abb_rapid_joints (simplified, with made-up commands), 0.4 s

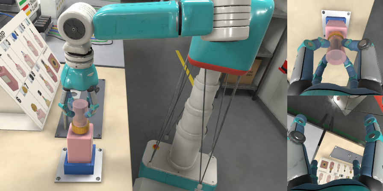R joints 103 26 -54 109 -70 104 -161, 282 -5 359, 0 0 -100, 0 100 0, 126, tips 0 -73 123, 72 0 123, 0 72 123, -72 0 123. L joints 48 105 -61 81 -72 78 -124, 354 662 211, 1 0 -100, -39 -92 0, 36, tips 0 26 122, 23 0 122, 0 -24 122, -27 0 122. Torso joints 470. Base. Camera 136 1101 591, 12 -82 -56, -96 -24 14
T_ROB_R: MoveAbsJ [102.6,26.5,-54.3,109.5,-69.8,103.6,-161.0], v10, fine, tool0;
T_ROB_R: g_MoveTo 126.1;
T_ROB_R: Set_thumb [0.0,-72.5,123.2];
T_ROB_R: Set_index [72.4,0.0,123.3];
T_ROB_R: Set_middle [0.0,72.4,123.3];
T_ROB_R: Set_ring [-72.4,0.0,123.3];
T_ROB_L: MoveAbsJ [48.3,104.9,-61.1,80.9,-71.8,78.5,-123.8], v10, fine, tool0;
T_ROB_L: g_MoveTo 36.0;
T_ROB_L: Set_thumb [0.0,25.6,122.2];
T_ROB_L: Set_index [22.8,0.0,121.9];
T_ROB_L: Set_middle [0.0,-23.8,122.4];
T_ROB_L: Set_ring [-26.5,0.0,122.2];
Set_torso [469.9];
Set_base [0.0,0.0,0.0];

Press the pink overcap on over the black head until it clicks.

T_ROB_R: MoveAbsJ [102.6,26.5,-54.3,109.6,-69.8,103.6,-160.9], v10, fine, tool0;
T_ROB_L: MoveAbsJ [49.0,105.5,-60.5,80.9,-71.7,79.9,-123.8], v20, fine, tool0;
T_ROB_L: g_MoveTo 56.3;
T_ROB_L: Set_thumb [0.0,38.2,123.3];
T_ROB_L: Set_index [38.0,0.0,122.9];
T_ROB_L: Set_middle [0.0,-41.2,122.4];
T_ROB_L: Set_ring [-40.0,0.0,123.1];
Set_base [-0.2,0.0,0.0];
